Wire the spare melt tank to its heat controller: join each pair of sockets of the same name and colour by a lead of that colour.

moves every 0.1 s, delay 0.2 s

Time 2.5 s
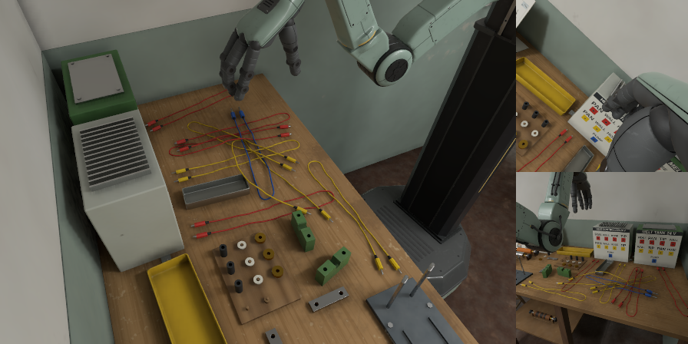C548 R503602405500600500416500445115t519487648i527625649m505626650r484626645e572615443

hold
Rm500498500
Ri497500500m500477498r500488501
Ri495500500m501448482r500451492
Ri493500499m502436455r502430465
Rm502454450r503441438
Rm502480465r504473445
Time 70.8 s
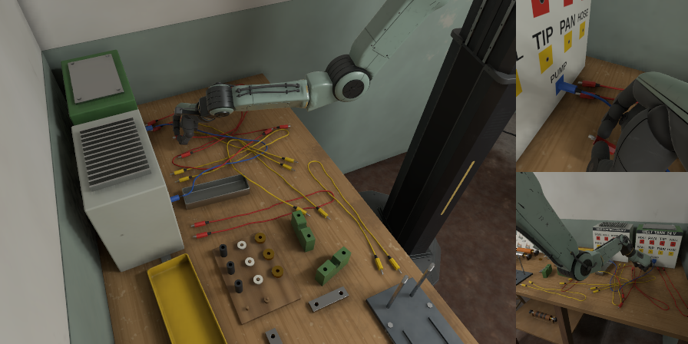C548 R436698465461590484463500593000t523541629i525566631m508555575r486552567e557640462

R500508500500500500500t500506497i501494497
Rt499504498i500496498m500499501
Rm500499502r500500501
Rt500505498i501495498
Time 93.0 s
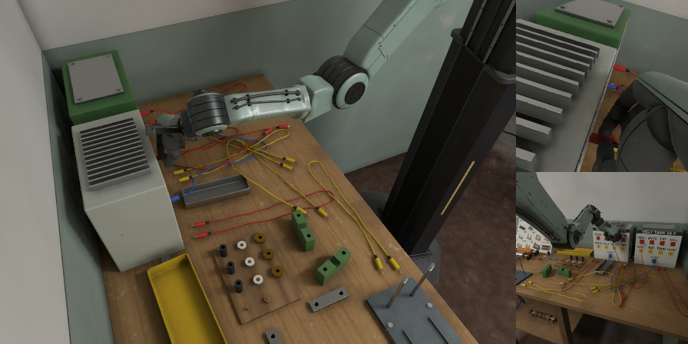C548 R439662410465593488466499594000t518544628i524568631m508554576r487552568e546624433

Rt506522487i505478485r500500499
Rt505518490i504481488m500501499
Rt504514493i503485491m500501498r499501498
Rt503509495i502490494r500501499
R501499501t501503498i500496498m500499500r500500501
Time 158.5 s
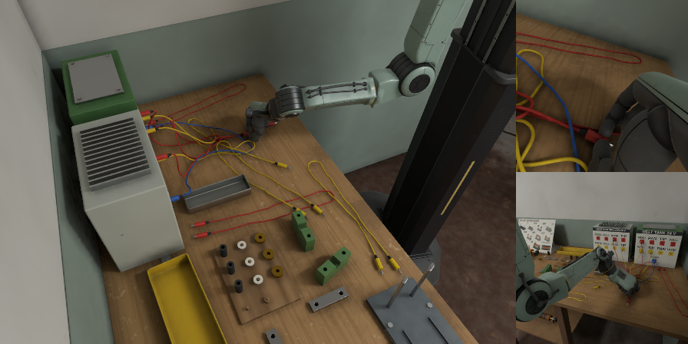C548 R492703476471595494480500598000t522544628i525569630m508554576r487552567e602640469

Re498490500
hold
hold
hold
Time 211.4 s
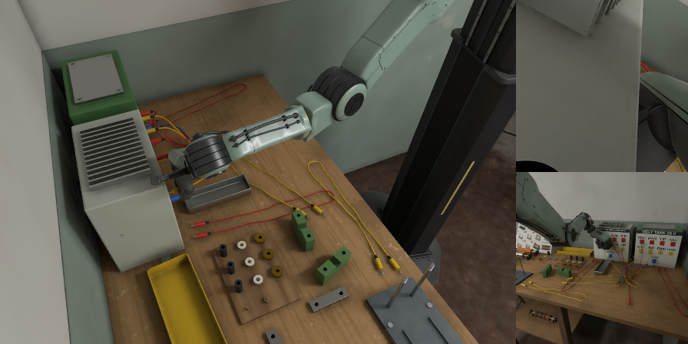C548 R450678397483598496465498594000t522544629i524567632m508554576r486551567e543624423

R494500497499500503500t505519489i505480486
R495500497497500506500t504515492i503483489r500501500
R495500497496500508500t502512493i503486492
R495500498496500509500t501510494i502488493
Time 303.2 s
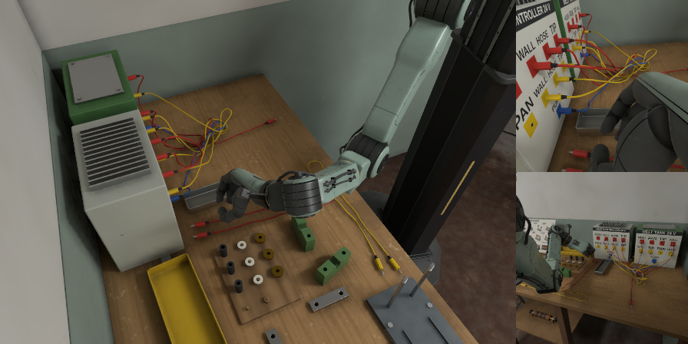C548 R475681384438578490485500599007t522538629i524575631m508553590r486549580e568671421

R500509498
hold
hold
hold
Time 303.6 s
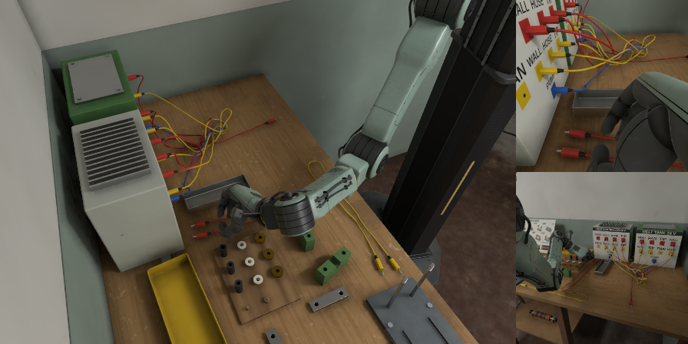C548 R475690381442581492487500599007t522538629i524575631m508553590r486549580e567670420

R494502499501501497500
R488505497501502494500
R482508496501504492500
R479510496501504490500
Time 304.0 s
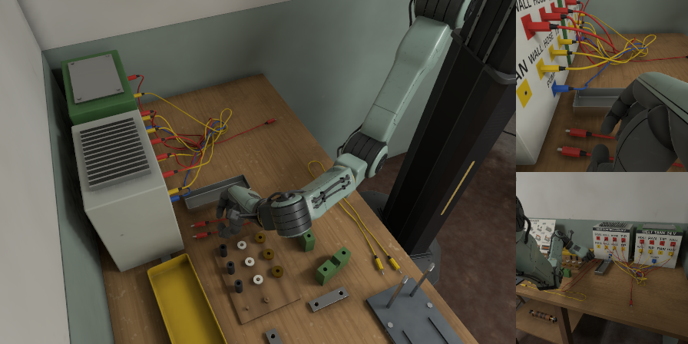C548 R473691381444583493488500599007t522538629i524575631m508553590r486549580e566669419

R480511496501504490500
R484515496500503491500
R489515497500502494500
R496512498
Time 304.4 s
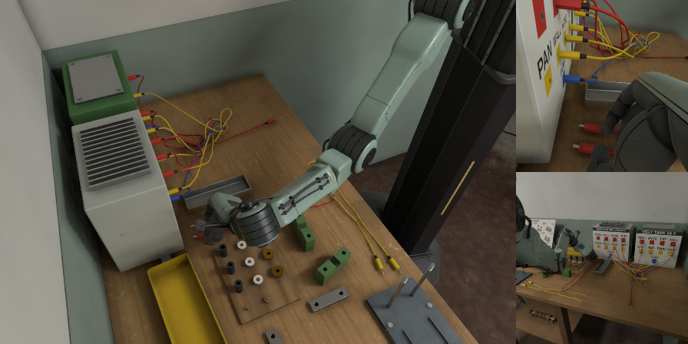C548 R465697379456590498494499600007t522538629i524575631m508553590r486549580e555657413

R500509496
R502506493
R502504492
R500506493
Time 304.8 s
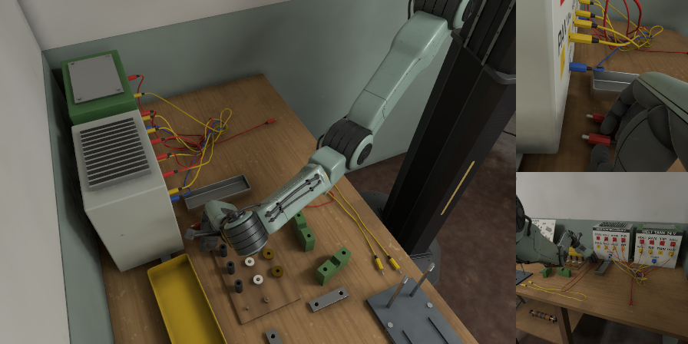C548 R463702378459591499495499600007t522538629i524575630m508553590r486549580e551651411

R500505495
hold
hold
hold
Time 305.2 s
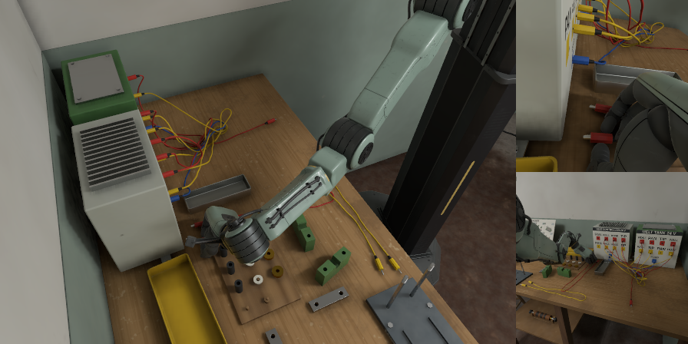C548 R464703375459591499495499600006t523539628i524575631m508553590r486549580e551648408

Rt499499501
Rt499503500i500497500
Rt499505500i500495500
hold
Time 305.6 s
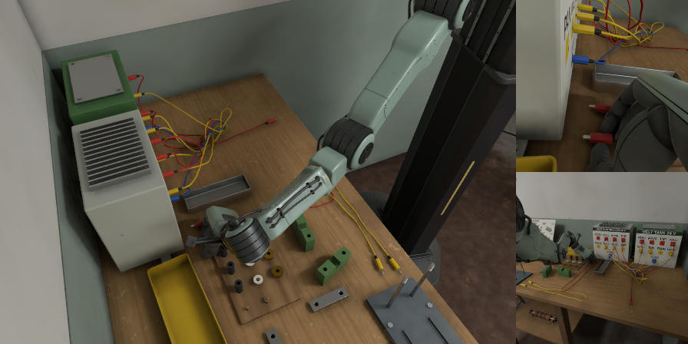C548 R464703375459591499495499600006t523539628i524575631m508553590r486549580e551648408

Ri501495500
Rt500499500i500498499
Rt501502498i501496497m500500497r500500497
Rt501506497i501493496m500499496r500500496
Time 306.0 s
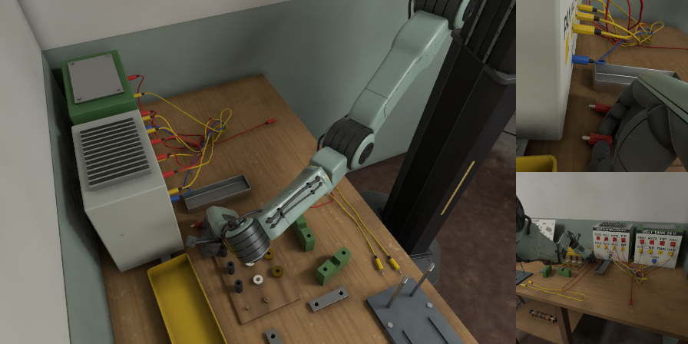C548 R464703375459591499495499600001t522542629i524571631m508553590r486549580e551648408

Rt500507497
Rt500505498i501496499m500500496r500500497
Rt499503499i500498500m500500496r500500497
Rt500503499m500500496r500500497
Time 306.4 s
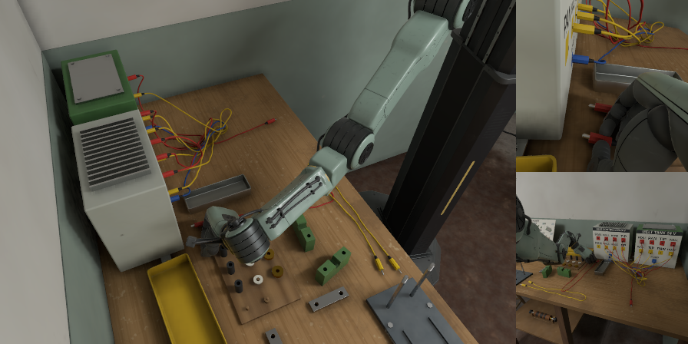C548 R464704375459591499495499600000t523542628i525569630m508552585r486549576e551648408

Rm500500496r500501497
Rt500504499i501497499m500500496r500501497
R499497501t500506498i501494498r500501497
R499490502t500508496i501492496m500501497r500501497
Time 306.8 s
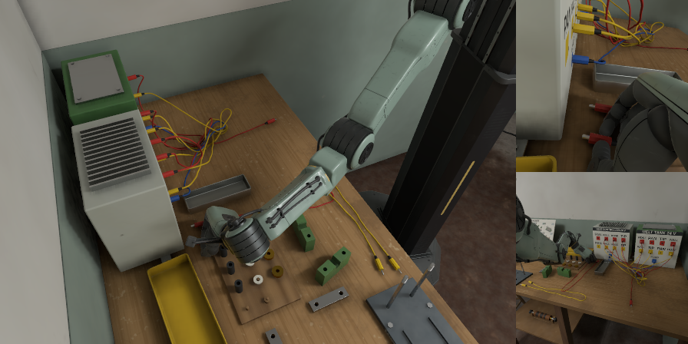C548 R464704375459591499495499600000t523542628i524569630m508552580r486550572e551648408

R499480506t501508496
R499472511t501509496m500501498r500501498
R501470514499498501500t501510495i502492496r500501499
R504474512499494503500t501512494i502490495r500501499
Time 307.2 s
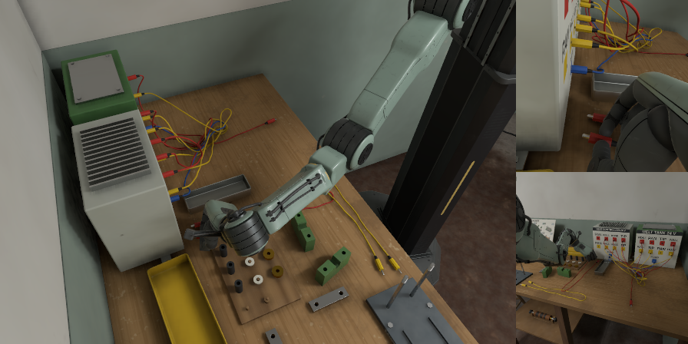C548 R463697377459591499495499600000t523543628i524568630m508553577r486551569e551650409

R508479510500492503500t501514493i502488494
R509479509500491504500t501515492i502486493
R510477510499490505500t502517491i503485492
R511475512499489505500t502518489i504483490
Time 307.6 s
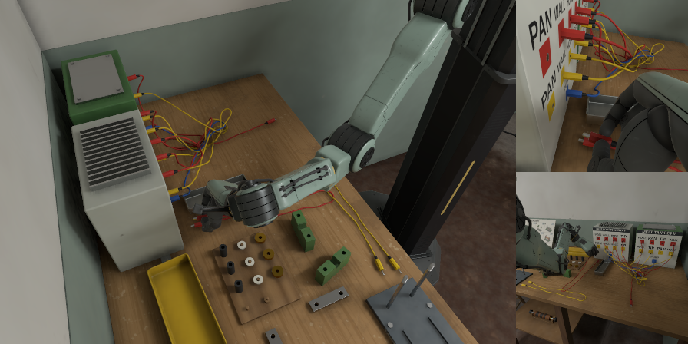C548 R465686382457590493486501599000t523543628i524568630m508554576r486552568e555659415

R512474513499488505500
R513472514499487505500
R512470517499487506500
R504471527500489505500
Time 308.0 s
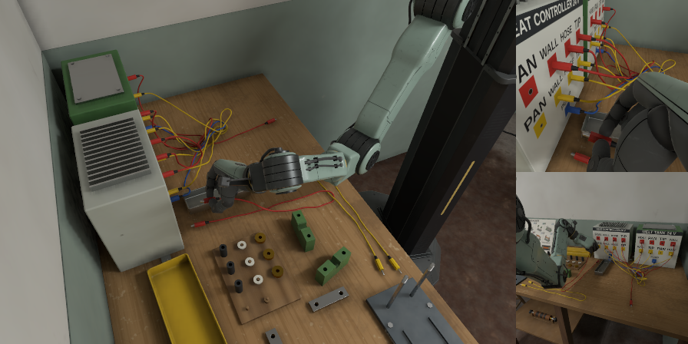C548 R470674387452586483468501595000t523544628i524568630m508554576r486552568e562668422

R494475537500491502500
R483483543500496500500
R477492544501501498500
R474495543502503497500t501517491i503485492m500501499
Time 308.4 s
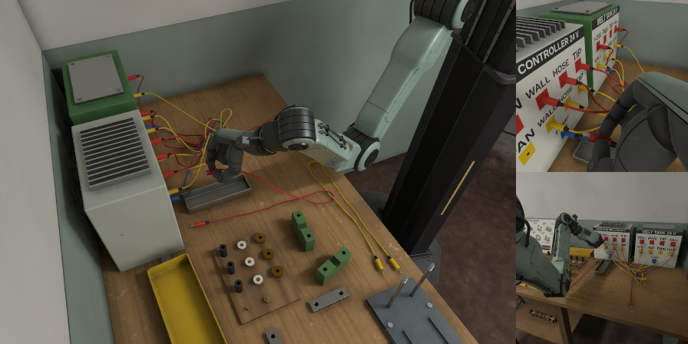C548 R471662400451583474453500588000t523544628i524568630m508554576r486552568e564674430

R474495544502503497500t501517490i503484491
R474495545502503497500t501514492i503488493r500500499
R474495544502503497500t500511494i501490495
R474495544502503497500t500509495i499492496
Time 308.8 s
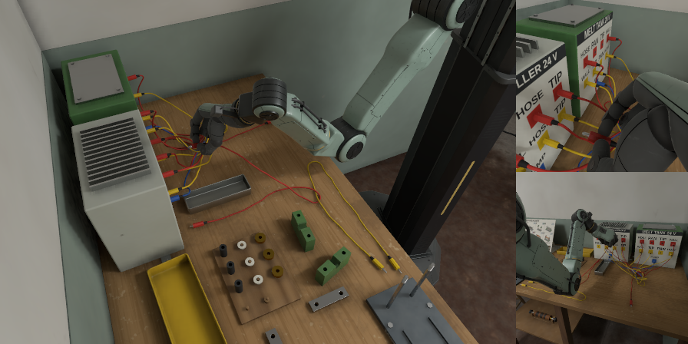C548 R459660420455586478456500590000t523544629i526568631m508555575r486552567e556673438

R474495544502504497500t500508495
R475495544502504497500t501509495
R475495544502503497500t502511494i502490494
R475496544501503497500t502513493i503488493r500500501
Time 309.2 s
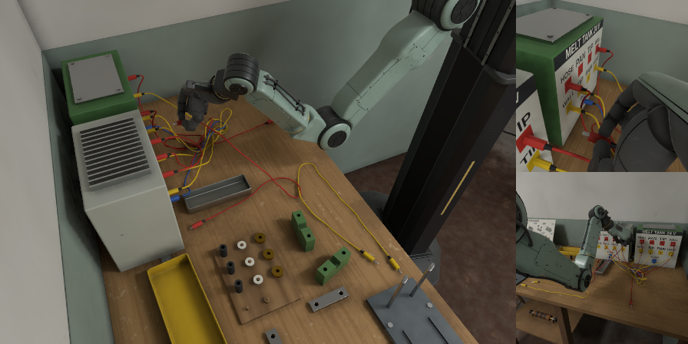C548 R448658440458589482461500592000t522543628i525568631m508555575r486552567e546669445

R474496543501503498500t502515492i503486492
R470498540502503498500t502517490i502485491
R467503535502503498500t502519489i501483490
R466508524501502499500
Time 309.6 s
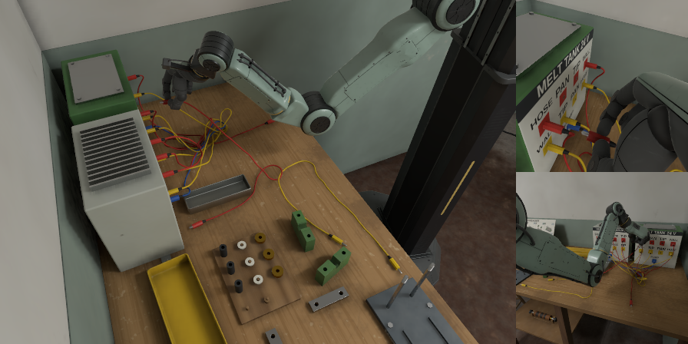C548 R434657461462592486466500594000t523543628i528568631m508555575r486552567e535661456

R468512512
R476510504501500500500
R485507500
R493504498
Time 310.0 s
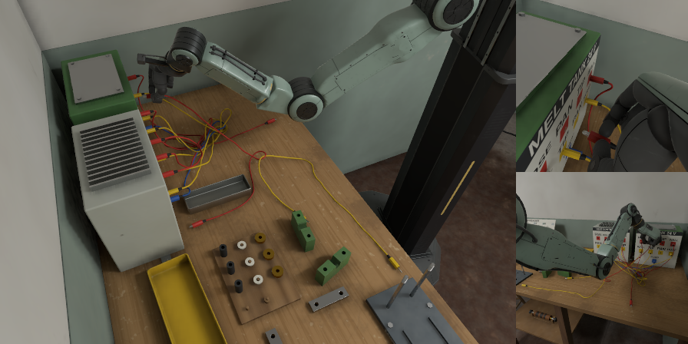C548 R422661469464593487467500594000t523544628i524568631m508555575r486552568e529655459

Rt502517491i503485491
R500499499500500501500t502513493i502489493r500501499
Rt501508496i501493496m500500499
hold
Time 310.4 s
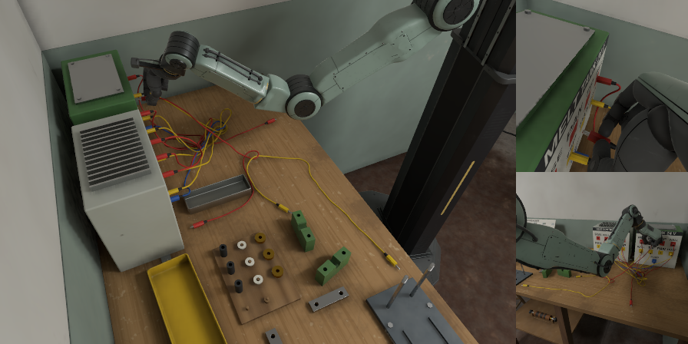C548 R419662469464593488467500594000t523544629i527568631m508555575r486552568e527653459

Rm500499500
Rm500500501r500499500
hold
hold
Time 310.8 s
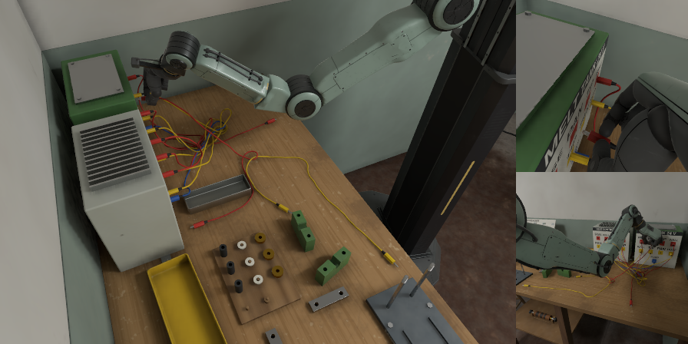C548 R419662469464592488467499594000t523544629i524569631m508554575r486553567e528653459

hold
hold
R500500499501499498500
R500500499502497495500
R499499499503496493500
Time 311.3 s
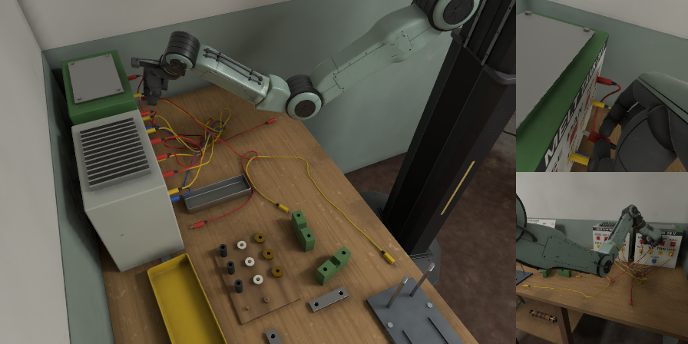C548 R419662469464593488467499594000t523544629i524569631m508554575r486552567e528653459

R499499500503496492500
R500500500502497494500
R500500500502498496500
hold
